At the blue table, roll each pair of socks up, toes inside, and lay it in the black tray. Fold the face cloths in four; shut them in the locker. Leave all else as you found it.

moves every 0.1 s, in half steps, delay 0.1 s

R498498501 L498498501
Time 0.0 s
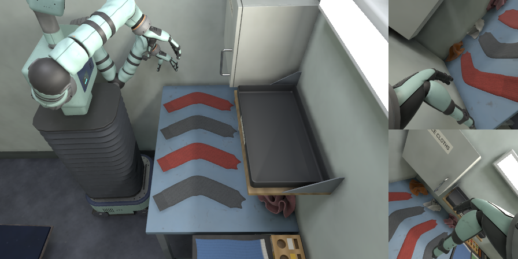C550 R470629441500600500600500503080t513490603i518589604m503590605e407599377 L457720540500600500400500497081t513510603i518411604m503410605e386730528

E498510
E492535
E485566
L498496500 E480588
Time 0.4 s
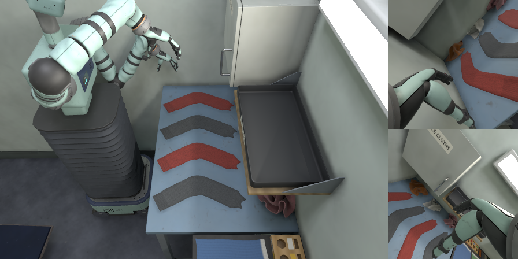C550 R470630441500600500600500503080t513490603i518589604m503590605e407599377 L457721540500600500400500497081t513510603i518411604m503410605e386730528

E479592
E483574
hold
hold
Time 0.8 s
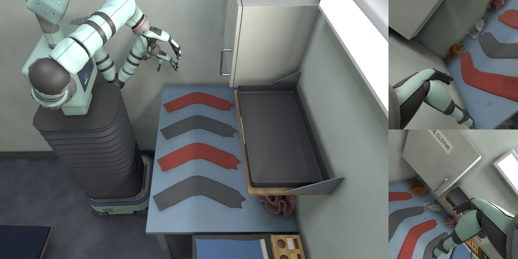C550 R470630441500600500600500503080t513490603i518589604m503590605e407599377 L457720540500600500400500497081t513510603i518411604m503410605e386730528

hold
hold
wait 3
R498500500 L498500502
R498510500e510520497 L498512502e497518536
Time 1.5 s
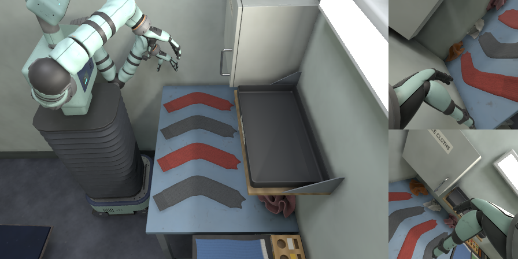C550 R470630441500600500600500503080t513490603i518589604m503590605e407599377 L457720540500600500400500497081t513510603i518411604m503410605e386730528

R500526502e519544494 L498528500e498538560
R502542502e523558495 L500542502e499548564
R502550502e521560493 L502550502e495548570
R500550500500500502500e521558493 L500552500e493544568
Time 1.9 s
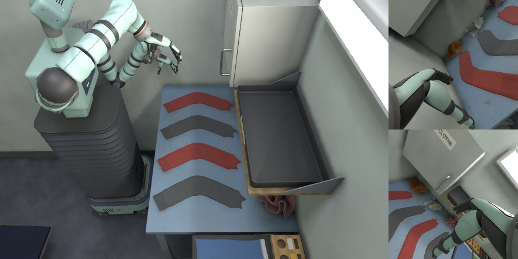C550 R470636441500600500600500503080t513490603i518589604m503590605e411607376 L457727540499600500400499496081t513510603i518411604m503410605e385736539

R496542499e519554494 L496544499498500500500e499540554
R494536501e515550496 L496536499e506538543
R496496501e502500500 L498496502
L496502503
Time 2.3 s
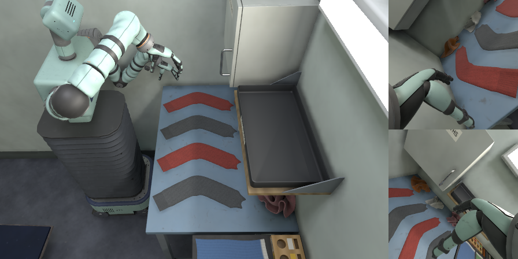C550 R470643440500600500600500503080t513490603i518589604m503590605e413616375 L457735539499600500400499496081t513510603i518411604m503410605e385744548

hold
hold
hold
hold
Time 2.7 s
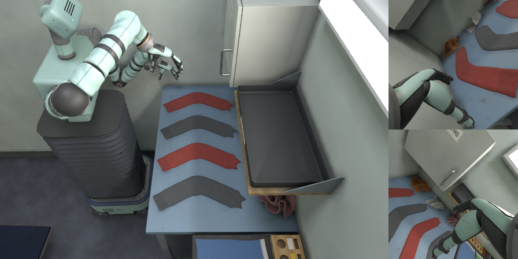C550 R470645441499600500600501503080t513490603i518589604m503590605e414616375 L457735539499600500400499496081t513510603i518411604m503410605e384744549

E492500
E471499
L498498500 E441496
E409493
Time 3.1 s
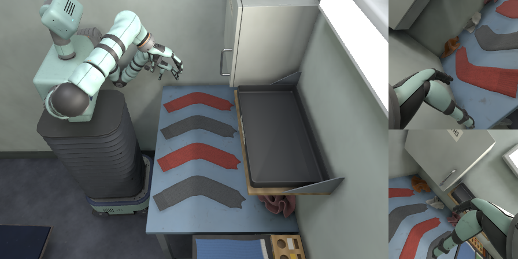C550 R470645441499600500600501503080t513490603i518589604m503590605e414616375 L457735539499600499400499496081t513510603i518411604m503410605e384744549

E382491
E362489
E352489
E352489
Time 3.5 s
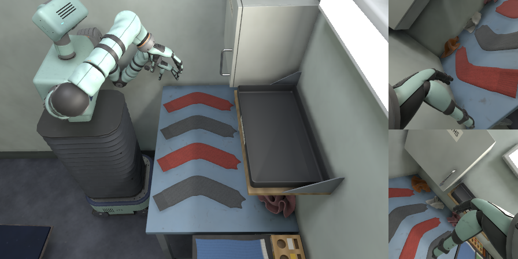C550 R470645441499600500600501503080t513490603i518589604m503590605e414616375 L457736539499600499400499496081t513510603i518411604m503410605e384744549

E363490
E384491
E413493
E448496
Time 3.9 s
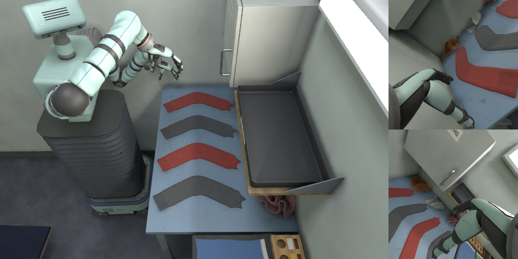C550 R470645441499600500600501503080t513490603i518589604m503590605e414616375 L457736539499600499400499496081t513510603i518411604m503410605e384744549

hold
hold
hold
hold
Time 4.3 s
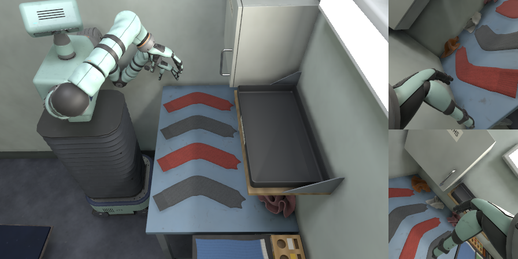C550 R470645441499600500600501503080t513490603i518589604m503590605e414616375 L457736539499600499400499496081t513510603i518411604m503410605e384744549

hold
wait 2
B501495500
B504485499
B507473498
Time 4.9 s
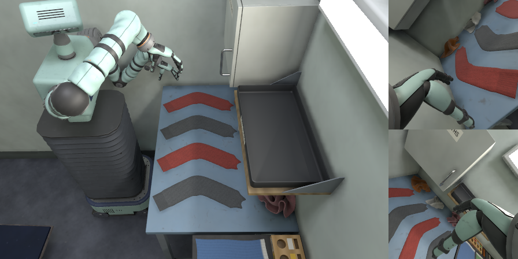C550 R470644441499600499600501503080t513490603i518589604m503590605e414616374 L457736539499600499400499496081t513510603i518411604m503410605e384744548

B509463498
B511454498
B513447497
B514442496
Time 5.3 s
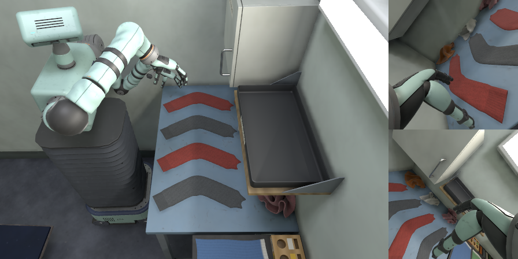C550 R476645421499600500600501503080t513490603i518589604m503590605e418617358 L463736519499600499400499497081t513510603i518411604m503410605e389744532

B515439496
B515438496
B515439497
B514443497
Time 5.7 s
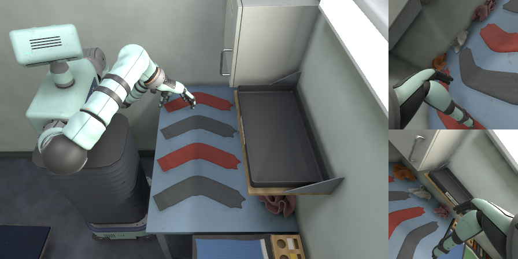C550 R482645393499600500600501501080t513490603i518589604m503590605e424616332 L471736491499600499400499498081t513510603i518411604m503410605e397744506

B512449497
B510457497
B508467498
B505478499
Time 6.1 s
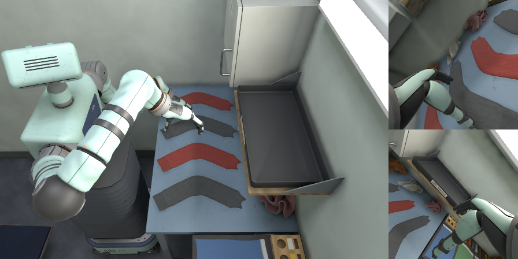C550 R487645369499600501600501501080t513490603i518589604m503590605e429616308 L477735468499600500400499499081t513510603i518411604m503410605e403744483

B503489499
hold
hold
hold
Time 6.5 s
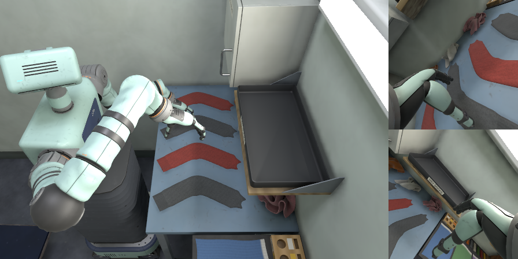C550 R488645367499600500600501500080t513490603i518589604m503590605e430616303 L478736465499600500400499499081t513510603i518411604m503410605e405744477

hold
hold
hold
hold
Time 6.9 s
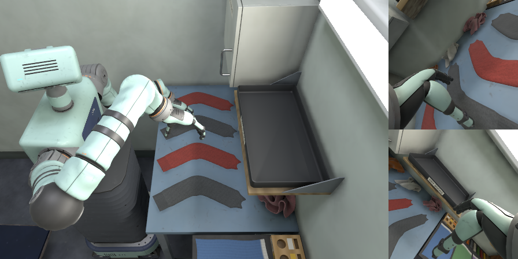C550 R488645366499600500600501500080t513490603i518589604m503590605e430616302 L478736465499600500400499499081t513510603i518411604m503410605e405744477

hold
hold
hold
E510500
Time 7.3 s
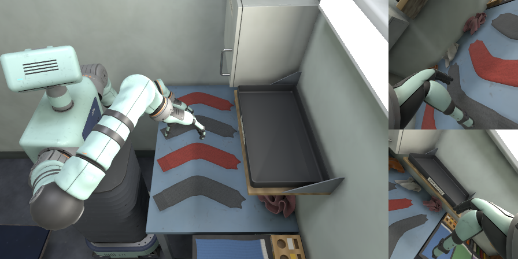C550 R488645367499600500600501500080t513490603i518589604m503590605e430616302 L478736465499600499400499499081t513510603i518411604m503410605e405744477

E532501
E564502
E596504
E623505
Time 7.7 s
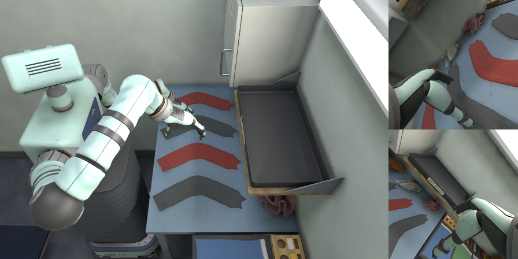C550 R488645366499600500600501500080t513490603i518589604m503590605e430616302 L478736465499600500400499499081t513510603i518411604m503410605e405744477

E640506
E646506
E640506
E623505
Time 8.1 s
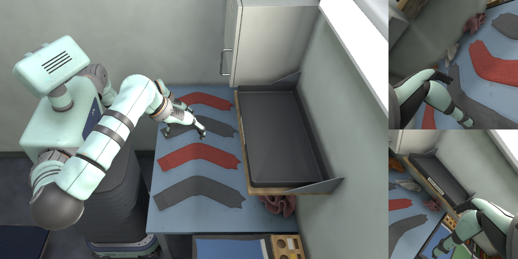C550 R488645367499600500600501500080t513490603i518589604m503590605e430616302 L478736465499600499400499499081t513510603i518411604m503410605e405744477

E596504
E561502
hold
hold
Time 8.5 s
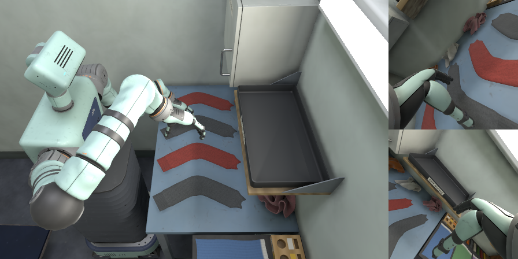C550 R488645367499600500600501500080t513490603i518589604m503590605e430616302 L478736465499600499400499499081t513510603i518411604m503410605e405744477

hold
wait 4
R498498502
R496502508504502502500
R496508518510502504500
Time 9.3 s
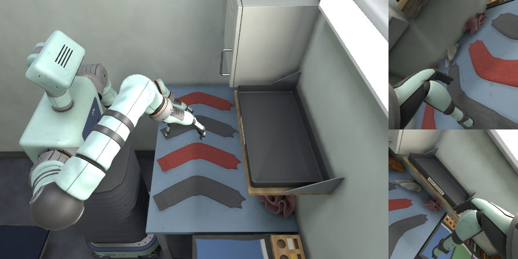C550 R488645367499600500600501500080t513490603i518589604m503590605e430616302 L478736465499600499400499499081t513510603i518411604m503410605e405744477

R494516528516504506500e508504502
R492524538524506510500e510504504
R488528548530508514500e514508506
R484534558536512518500e518510508
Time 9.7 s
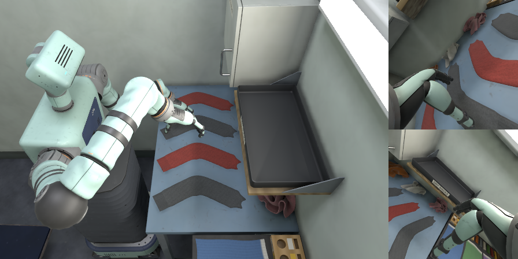C550 R487649373494599512600506497080t513490603i518589604m503590605e432617303 L478736465499600499400499499081t513510603i518411604m503410605e405743477

R480536568542516524500e522512508
R474536576548520532500e524514508
R466538580552526542500e526518508
R462534584556532550500e530522510
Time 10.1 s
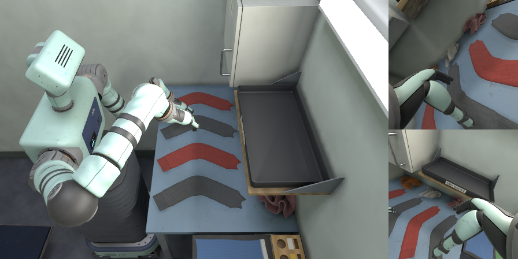C550 R483657389479588543596527490080t513490603i518589604m503590605e436619305 L478736465499600499400499499081t513510603i518411604m503410605e405743477

R458528586560540560500e530526508
R456524584560546572500e532528512
R458518580558550582500e532532510
R462512576556556594500e534536510
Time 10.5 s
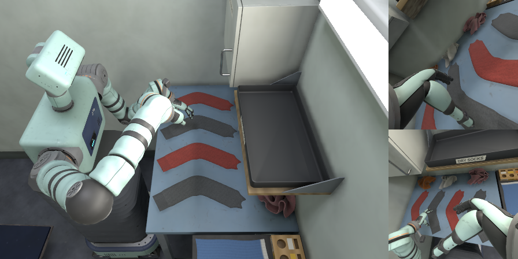C550 R474663409467547582569571486080t513490603i518589604m503590605e443624308 L478736465499600499400499499081t513510603i518411604m503410605e405744477

R468510568552562606500e534538512
R476510558548564616500e532540510
R486516548541566624500e532544510
R496522538537568634500e532548512
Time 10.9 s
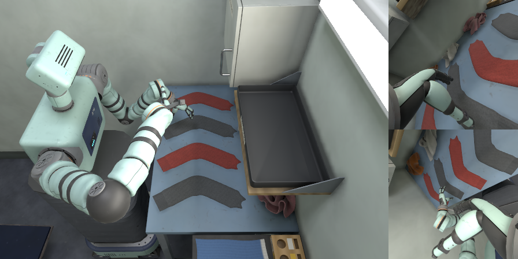C550 R468664425496494600494600506080t513490603i518589604m503590605e450631311 L478736465499600499400499499081t513510603i518411604m503410605e405744477

R506524530537568640500e532558508
R524522524541572640500e534570510
R544524516545576632500e532572512
R554538500543578626500e528578514
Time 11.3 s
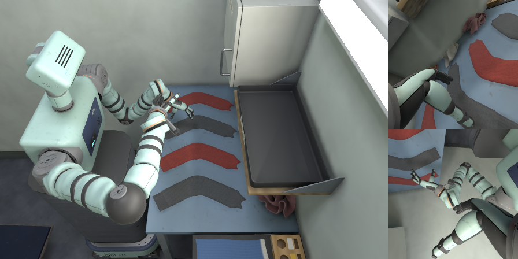C550 R473669432558495582427542554080t513490603i518589604m503590605e457643313 L478736465499600499400499499081t513510603i518411604m503410605e405744476

R550554486541578620500e522578510 Le500498502
R540574472536578614500e516576510
R524586464530576608500e512574510
R508594458524574598500e508574512
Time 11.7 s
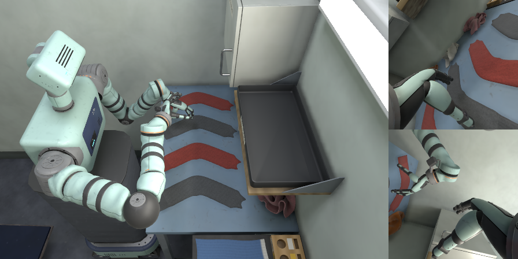C550 R485683428578545543472464589080t513490603i518589604m503590605e461658316 L478735465499600499400499499081t513510603i518411604m503410605e405743477

R494594454516570586500e504572512
R482588454510566576500
R472582454506562568500
R464570456502554558500e496554510
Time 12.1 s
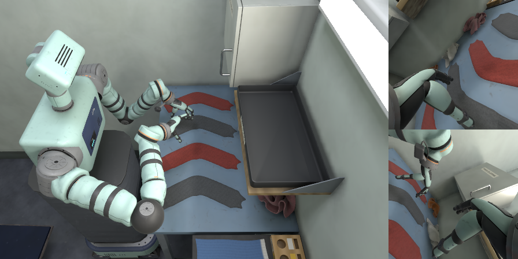C550 R484706418547586517547458578080t513490603i518589604m503590605e462674318 L478736465499600499400499499081t513510603i518411604m503410605e405743477

R462558460498546546500e494554510
R462548464494540538500e494544510
R464538470494534532500e494536510
R470530474494528524500e496530508
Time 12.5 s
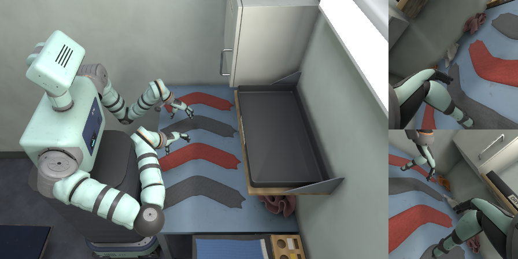C550 R475720408516599506583483554080t513490603i518589604m503590605e461685320 L478736465499600499400499499081t513510603i518411604m503410605e405743477

R476522480494520518500e496524506
R482514486496514514500e496518504
R486506490496510508500e498512504
hold
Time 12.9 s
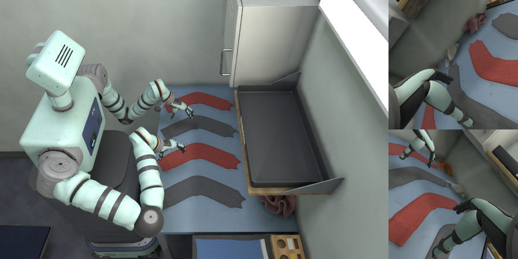C550 R469726404501600501592498539080t513490603i518589604m503590605e460691321 L478736465499600499400499499081t513510603i518411604m503410605e405744477

R496498500
R498498500
hold
hold
hold
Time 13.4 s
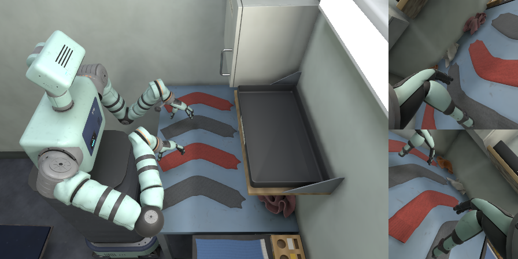C550 R469726403500600500593500537080t513490603i518589604m503590605e460691321 L478736465499600499400499499081t513510603i518411604m503410605e405744477

hold
R496494500
hold
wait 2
L528508502500508500500t500495501i500505501m500505500e514490536
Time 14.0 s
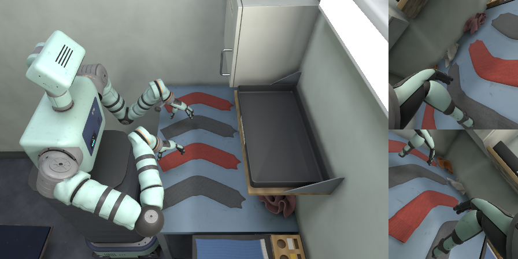C550 R468726403500600500593500537080t513490603i518589604m503590605e460691321 L478736465499600499400499499081t513510603i518411604m503410605e405744477

L558520504500514500500i500510501m500510500
R498498500 L566524508500516500500t500495501i500506501m500505500
L566526508500518498500t500494500i500504500m500505500
L566524506500518496500t500494501i500502500m500501500
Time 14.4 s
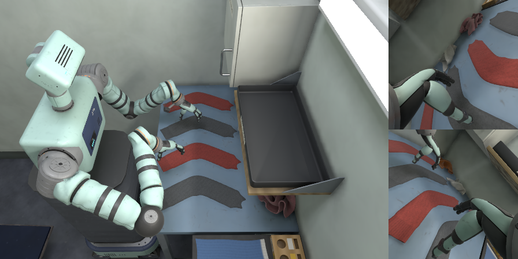C550 R468726403500600500593500537080t513490603i518589604m503590605e460691321 L490741466498600500400498510074t513505604i518419606m503418605e410741484

L566522504500518498500t500483501i500510501m500506500
L566522506500518498500t500498500i500501500m500501500
L568524506500518496500t500487500i500508500m500505500
L568524506500516496500t500507499i500496499m500499500
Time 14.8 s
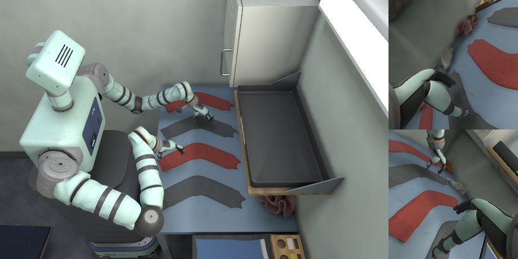C550 R468726403501600500593500537080t513490603i518589604m503590605e460691321 L505747468499600500403499523060t513495605i518424606m504421605e419736488

L566522506500516498500
L566522506500518498500
L568522504500518498500
L568522504500516498500i500499500
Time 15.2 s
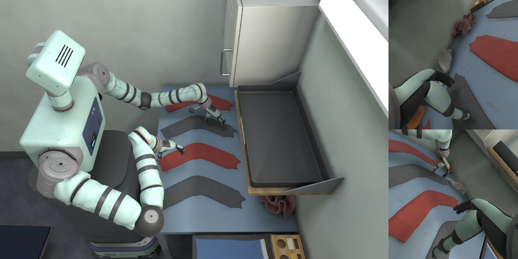C550 R468726403501600500593500537080t513490603i518589604m503590605e460691321 L520753469499600500407499536066t513500605i518421605m504421605e429730490

L562522506500516496500
L536510504500510496500
L510500500
hold
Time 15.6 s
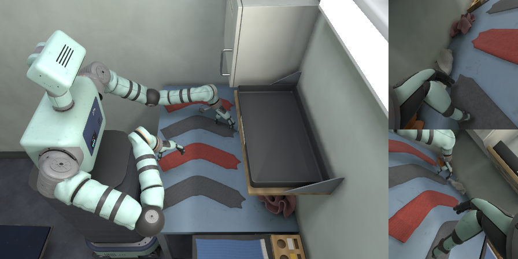C550 R469726403500600500593500537080t513490603i518589604m503590605e460691321 L531757470500600500410500544068t513501605i518421605m504421605e439723488

hold
hold
hold
L498496498
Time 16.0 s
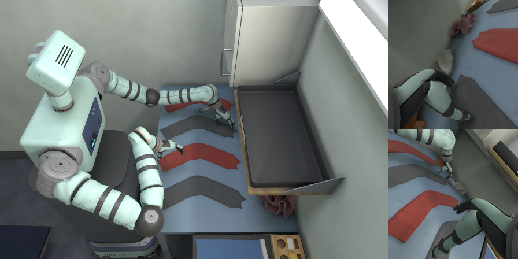C550 R468726403501600500593500537080t513490603i518589604m503590605e460691321 L531757470500600500410500544068t513501605i518421605m504421605e439723488

L498494498
hold
hold
hold
L498496498e504492510
